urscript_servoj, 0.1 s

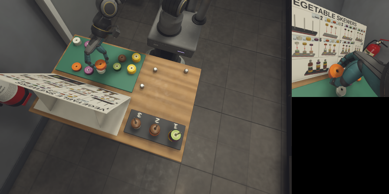R joints 17 7 -15 107 26 27 2, 503 -204 146, 28 28 -92, 71 -71 0, 41, tips 12 10 104, 18 64 105, 3 64 105. Torso joints 448. Base. Camera 771 81 690, -33 -10 -94, -32 95 1
servoj([0.3010, 0.1173, -0.2655, 1.8659, 0.4469, 0.4693, 0.0404])
rq_move(125)
set_thumb([0.012, 0.010, 0.104])
set_index([0.018, 0.064, 0.105])
set_middle([0.003, 0.064, 0.105])
set_torso([0.448])
set_base([0.000, 0.000, 0.0000])

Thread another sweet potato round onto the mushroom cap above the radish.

servoj([0.1660, 0.0647, -0.2318, 1.8699, 0.2359, 0.4772, 0.3093])
rq_move(171)
set_thumb([0.013, 0.024, 0.103])
set_index([0.017, 0.055, 0.103])
set_middle([0.003, 0.059, 0.104])
set_base([0.000, 0.000, 0.0001])
